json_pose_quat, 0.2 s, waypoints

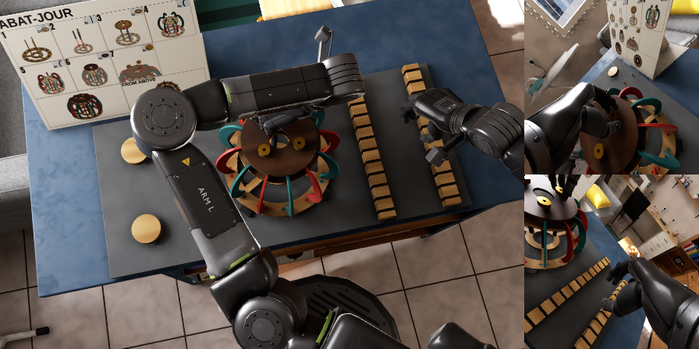R 491 155 210, 0 0 -100, 47 88 0, 36, tips 15 22 124, 23 72 125, 6 72 125, -10 40 66, -21 39 60. L 363 415 209, 0 0 -100, 54 -84 0, 20, tips 15 -29 125, 25 -63 126, 6 -64 126, -10 -41 66, -21 -39 59. Base. Camera 21 234 1165, 22 14 -96, 51 -86 -1
{"right": {"position": [0.491, 0.155, 0.210], "rotation": [0.002, -0.240, -0.971, 0.001], "gripper": 0.036, "thumb": [0.015, 0.022, 0.124], "index": [0.023, 0.072, 0.125], "middle": [0.006, 0.072, 0.125], "ring": [-0.010, 0.040, 0.066], "little": [-0.021, 0.039, 0.060]}, "left": {"position": [0.363, 0.415, 0.209], "rotation": [0.002, -0.959, -0.282, -0.001], "gripper": 0.020, "thumb": [0.015, -0.029, 0.125], "index": [0.025, -0.063, 0.126], "middle": [0.006, -0.064, 0.126], "ring": [-0.010, -0.041, 0.066], "little": [-0.021, -0.039, 0.059]}, "base": [0.000, 0.000, 0.000]}

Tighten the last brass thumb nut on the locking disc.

{"right": {"position": [0.491, 0.155, 0.211], "thumb": [0.015, 0.022, 0.125], "index": [0.023, 0.073, 0.126], "middle": [0.006, 0.073, 0.125], "ring": [-0.010, 0.041, 0.066]}, "left": {"rotation": [0.001, -0.964, -0.267, 0.000], "gripper": 0.003, "thumb": [0.016, -0.035, 0.123], "index": [0.023, -0.061, 0.124], "middle": [0.007, -0.062, 0.124], "ring": [-0.010, -0.041, 0.063], "little": [-0.020, -0.040, 0.057]}}
